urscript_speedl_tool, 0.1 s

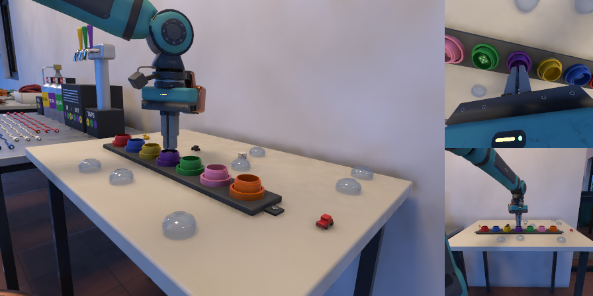R -111 133 583, 0 100 0, -94 0 34, 4. Camera 191, 1 23 97, 100 -4 0

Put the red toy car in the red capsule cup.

speedl(in_tool([0.001, 0.001, -0.004, 0.00, 0.00, 0.00]), a=5)
rq_move(158)
